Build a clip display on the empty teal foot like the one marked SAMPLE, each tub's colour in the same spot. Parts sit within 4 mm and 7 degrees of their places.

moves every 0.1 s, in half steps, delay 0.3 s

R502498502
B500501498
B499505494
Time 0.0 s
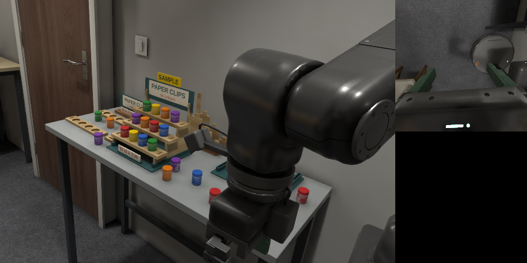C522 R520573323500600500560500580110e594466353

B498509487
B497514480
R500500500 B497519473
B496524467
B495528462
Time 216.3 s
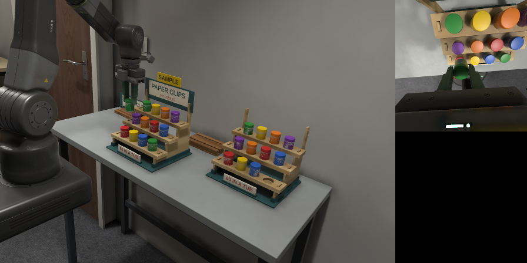C522 R451584518500600500577501437032e407464464

R587494434
R589498434
R592498438
R594500439
R596502441
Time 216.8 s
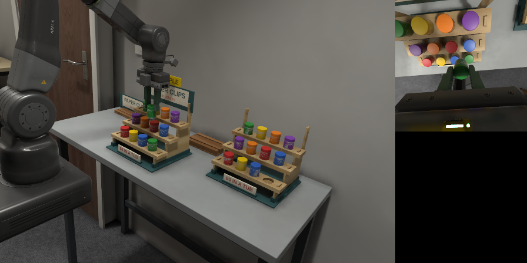C522 R472583501499600500577501437032e413464461

R597502445
R597502447
R598506449
R598508451
R598508453
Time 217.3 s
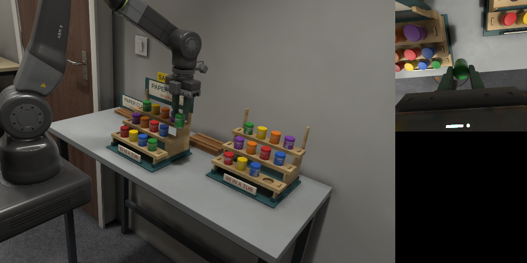C522 R497583484499600500577501437032e427468461

R598510455
R599512457
R597516461
R598520463
R598524465
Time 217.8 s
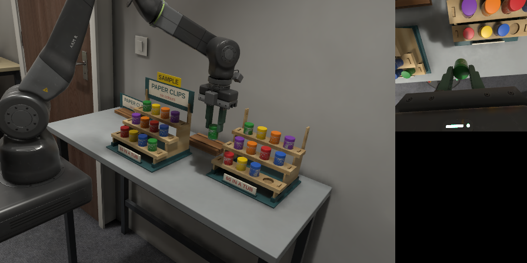C522 R527586470499600500577500437032e451479460

R596528467
R591538470
R585550473
R566558480
R537560490
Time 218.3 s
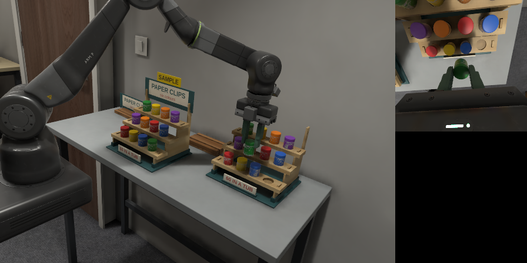C522 R551592461499600500577500437032e468492458

R512544498
R500518500
hold
R498498498
hold
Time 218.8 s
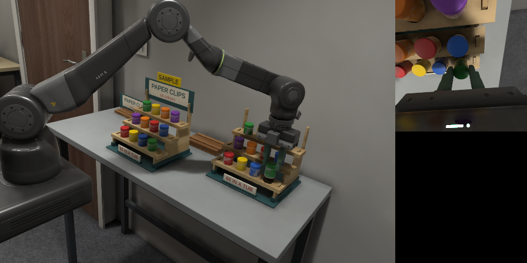C522 R566607457500600500577500437032e482508458

R496500501
R494504501
R496508501502502500500
R496508501
R498508498
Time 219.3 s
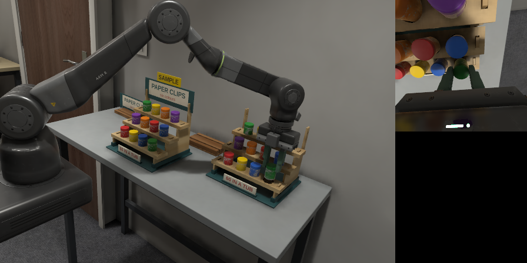C522 R566607457500600500577500437032e482508458

R498508498
R498508500
R496508501
R496506501
hold
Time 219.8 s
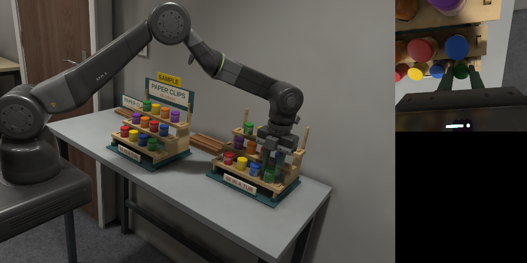C522 R566610457500600501577501436032e483509457

hold
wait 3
R494498501
hold
hold
hold
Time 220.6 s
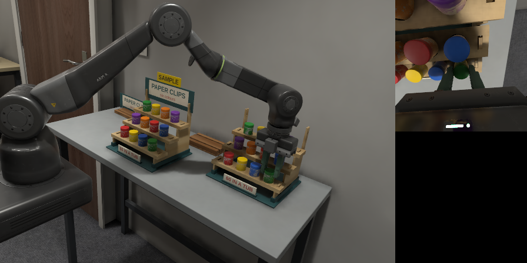C522 R566611457500600501577500436032e484509458

R498496500500500500510
R498498500500500500508
hold
hold
hold
hold
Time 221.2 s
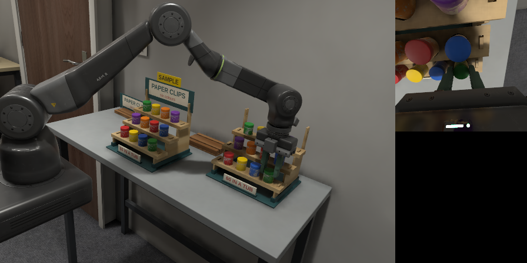C522 R566611457500600501577501436035e483509458

R496482501
R496450501
R491424507500498498500
R481414523498494500500
R466418544496488503500
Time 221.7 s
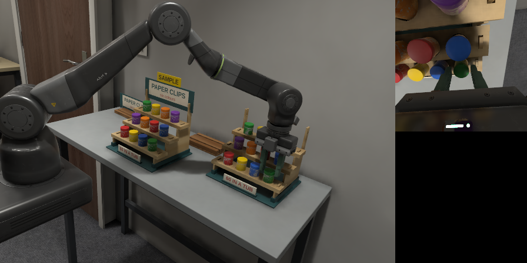C522 R566607457500600501577501436040e482507458

R453432566494482503500
R445448577494478501500
R439462582494478501500
R438472584494478501500
R436478586494476501500
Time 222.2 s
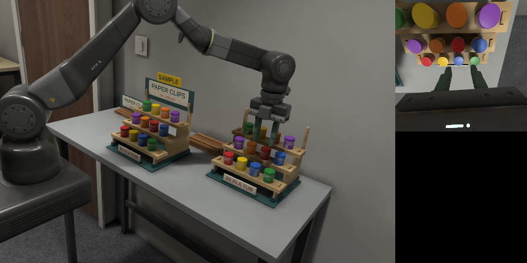C522 R558589468499600497583499445040e473498462

R434482587492476501500
R434486587492476501500
R436488586494476501500
R434492587494476501500
R434494587494476501500
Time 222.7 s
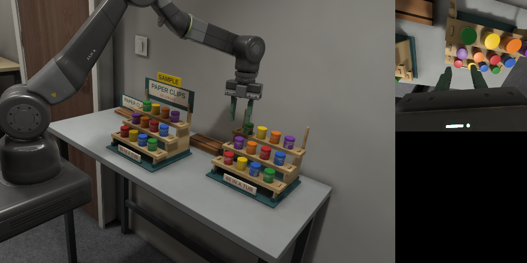C522 R541583492500600491593497464040e460489472

R434496587494476501500
R434496585494478499500
R432498585494478499500
R432500585494476499500
R432502583494476499500
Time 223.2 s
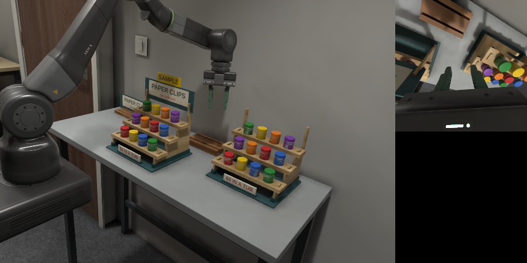C522 R524581515502599485599496486040e449486483

R434504583493476497500
R434504583493476497500
R432506583496476499500
R431506581496476499500
R429508579495476497500
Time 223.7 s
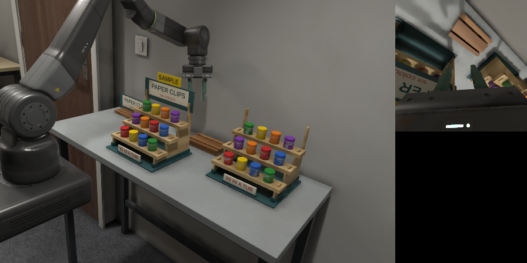C522 R506582539509597479599493509040e439486494

R429510579493476497500
R429508579495476497500
R427510578495478497500
R426512576495478495500
R426514574495476495500
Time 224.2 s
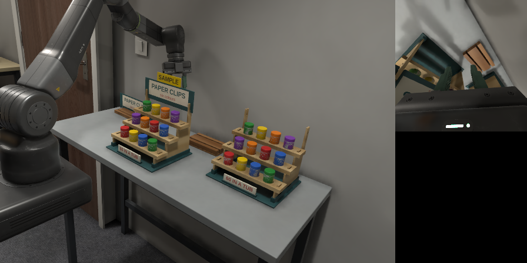C522 R487584561516596476594492532040e428490506

R424514572495476497500
R422514570497476496500
R419518567497476494500
R418520561497476494500
R416522557497476494500
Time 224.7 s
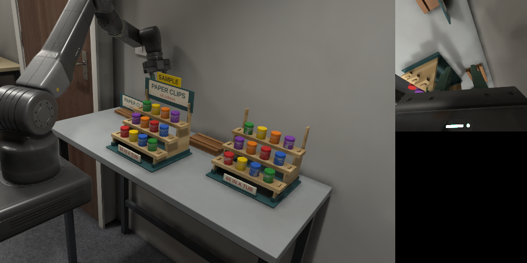C522 R467588582525594476585490552040e417497518

R412526550497478494500
R417530539497480496500
R435532522500484498500
R459528510500490498500
R482514503
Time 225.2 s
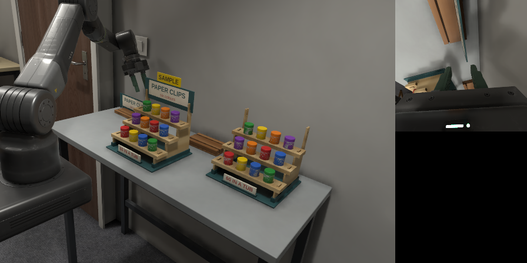C522 R442596599536591480569488571040e400506529

hold
hold
hold
hold
R501498496
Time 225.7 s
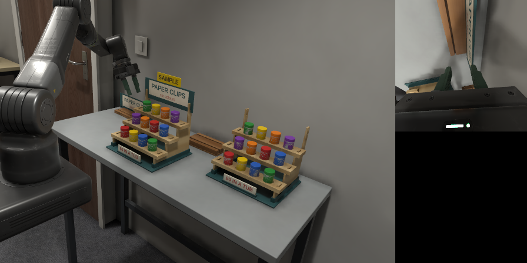C522 R436600601538591481566488574040e397508530

R503498493
hold
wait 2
R496502517
R491508536500498500500
R489514546
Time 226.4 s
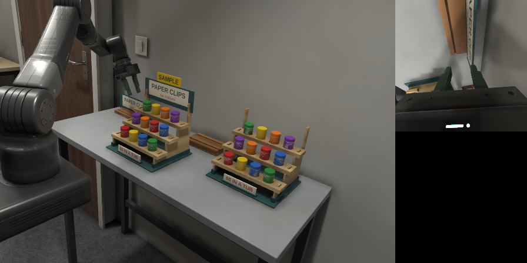C522 R437600601538591481566488574040e397507530

R490518542
R494528527
R496540513
R499546504
R500548498
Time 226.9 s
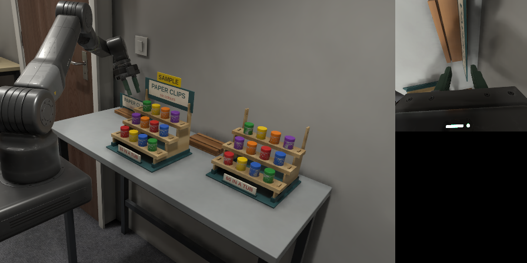C522 R435603610538591481566488575040e396517536

R501544496
R502538498
R500522498
hold
hold
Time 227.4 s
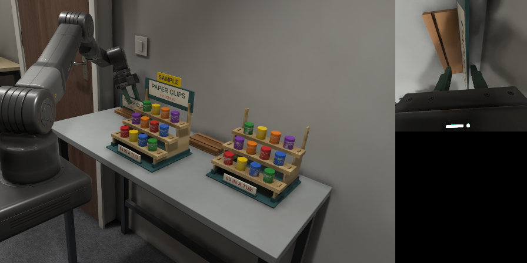C522 R434615612538591481566488575040e396525540

hold
R502498498500500500460
hold
hold
hold
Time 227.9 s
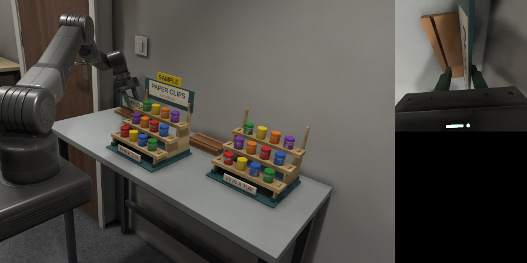C522 R434618612538591481566488575040e396526540

hold
hold
R499494496
R499476496
R503454493
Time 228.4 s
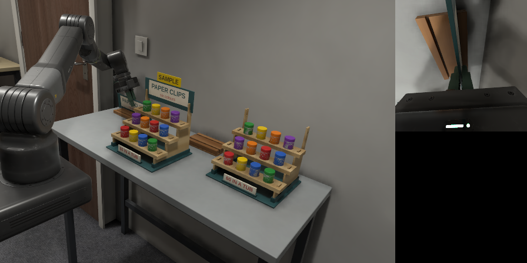C522 R434618612538591481565488575003e396526540

R517434479
R535422462
R550424444498500500500
R561434434
R566442429498500502500
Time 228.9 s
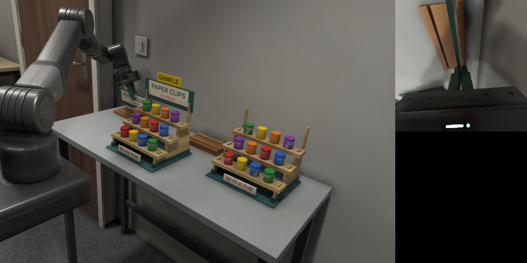C522 R437608609538591482565488575003e397521538

R568446429498500502500
R570450427
R572452427498498500500
R574454426
R574456428498500500500
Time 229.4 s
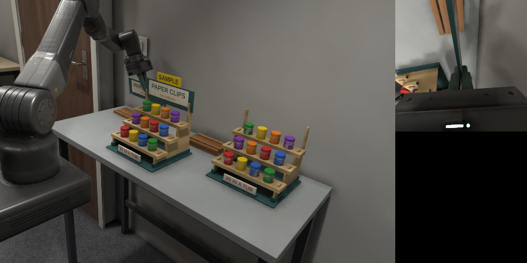C522 R454591592537591481565490575003e405501525

R576458428
R578460428498500502500
R578462428
R578464428498500500500
R578464428498500500500
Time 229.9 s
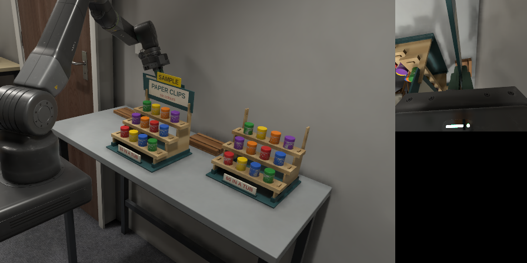C522 R476579570535591480565492576003e416487508

R580466427498500500500
R580468429498500500500
R581470431498498500500
R583470433498498500500
R583470433498500500500
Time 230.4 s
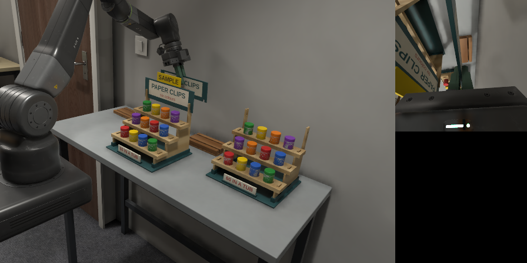C522 R496571553535591478565493576003e423482499

R583472433498500500500
R585474433498500500500
R585476433498500500500
R585478435498500500500
R587478434498500500500
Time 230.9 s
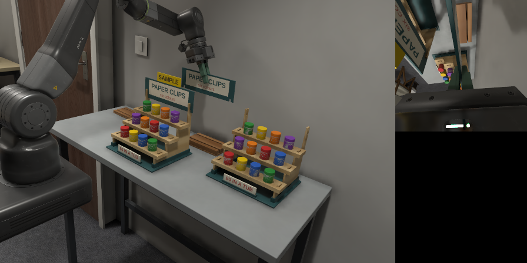C522 R521563533533591477564496576003e435481489

R587480434
R588484436498498500500
R588486436
R590490438498500500500
R590496440
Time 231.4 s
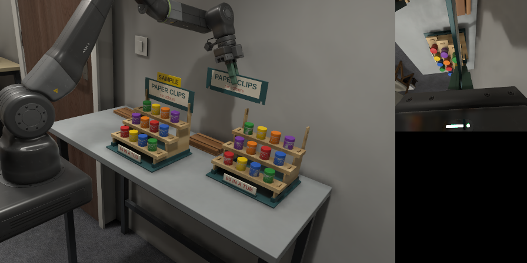C522 R545558516532591476564498577003e448486485

R588506440498500500500
R584516443
R563530458
R539538474
R515524490498498500500
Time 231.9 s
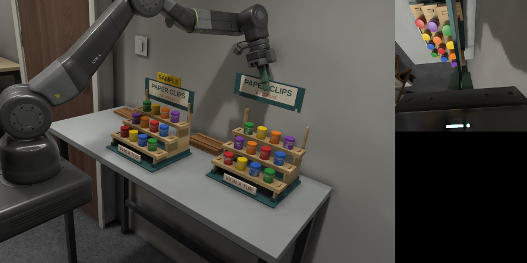C522 R570559499531592475564500577003e466498482

R501508496
hold
hold
R496496501
hold
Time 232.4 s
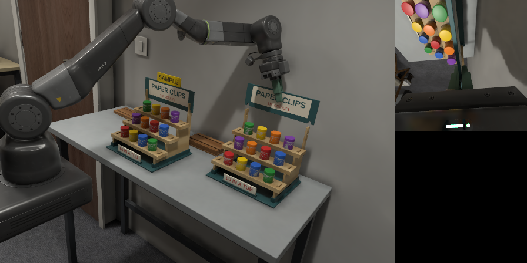C522 R576565496531591474563500578003e470503481

R494496503
R492496503
hold
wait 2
R498500500
R498504500502500498500
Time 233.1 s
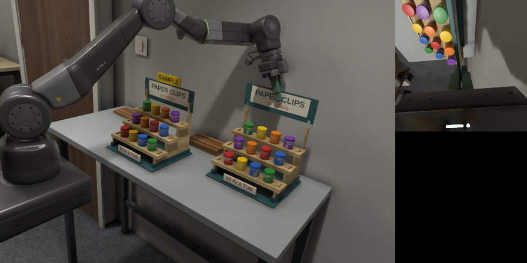C522 R575565496531592474563500578003e470502482

R498508498
R498506498
R498506500
R496508501
R496508501
R496506499
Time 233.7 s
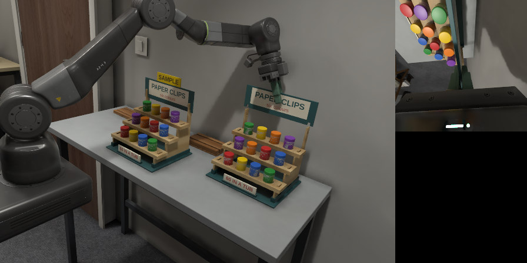C522 R575566496532591475563499578003e470502481

R496508499
R498508498
R498506500
R498506500
R496504501
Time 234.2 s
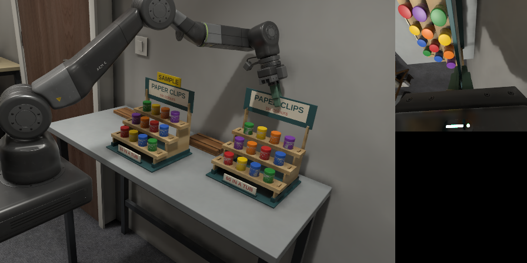C522 R575569496532591475563499578003e470502481

hold
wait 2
R498500500
R498504500
R498508500
R496508501
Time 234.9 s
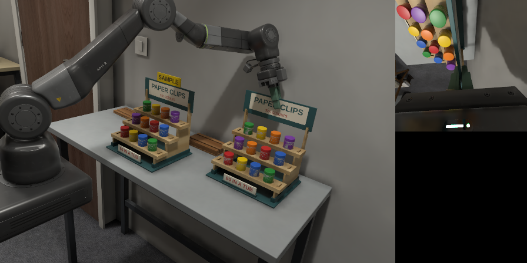C522 R575571496532591475563500577003e470503482

R496508501
R498506500
R498506500
R498506500
R496508501
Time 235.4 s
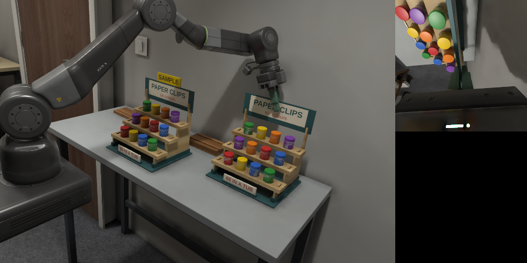C522 R575573496532591475563499577003e470503482

R498508500
R498504500
hold
hold
R496498501500500500540
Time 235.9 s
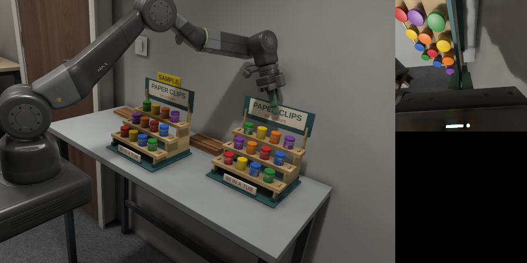C522 R575576496532591475563499577003e471504482

R496498501500500500540
R498498500500500500540
R498498498500500498540
R498498498500500498533
hold
hold
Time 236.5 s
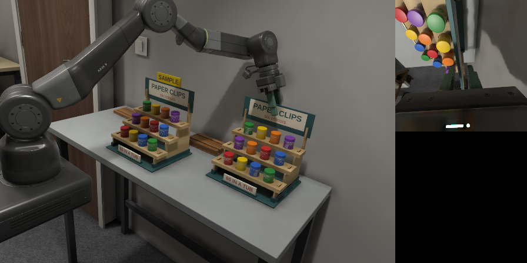C522 R575576496531591474563500577044e471504482

hold
hold
hold
R496490499
R496464499
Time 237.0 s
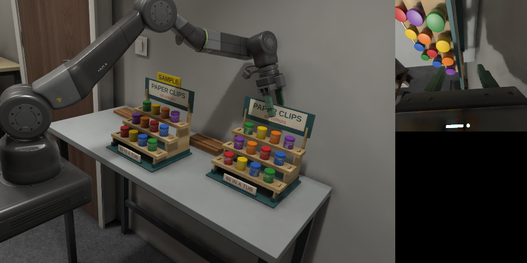C522 R575576496532591474563500577070e471504482

R496434501
R496412501
R491410493
R475426471
R458448450
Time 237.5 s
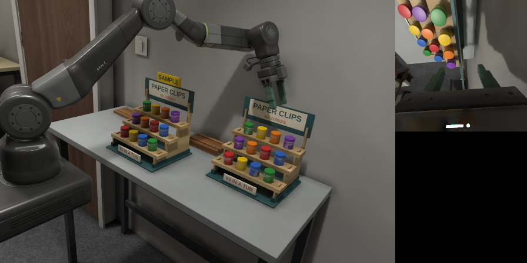C522 R575567496532591474563499577070e470502482

R444472434
R439490428
R446506437
R461514455
R479512479
